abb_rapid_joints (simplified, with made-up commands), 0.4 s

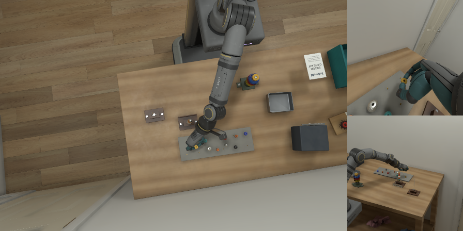R joints 18 40 -2 82 -44 21 98, 630 -234 67, 43 13 -89, 29 -96 0, 5, tips 15 26 90, 15 51 92, 5 37 55. Torso joints 525. Base. Camera 579 -324 1011, -11 2 -99, 16 99 0
MoveAbsJ [18.4,40.0,-2.0,82.1,-43.6,21.2,98.4], v10, fine, tool0;
g_MoveTo 5.3;
Set_thumb [14.6,26.2,90.3];
Set_index [14.9,51.0,92.2];
Set_middle [5.2,37.2,54.9];
Set_torso [524.6];
Set_base [0.0,0.0,0.0];

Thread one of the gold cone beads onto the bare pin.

MoveAbsJ [49.5,29.7,23.0,88.3,-28.6,20.2,60.2], v400, fine, tool0;
g_MoveTo 1.3;
Set_thumb [14.5,28.3,90.1];
Set_index [15.1,48.4,91.2];
Set_middle [5.1,36.6,56.2];
Set_base [0.1,0.2,0.0];
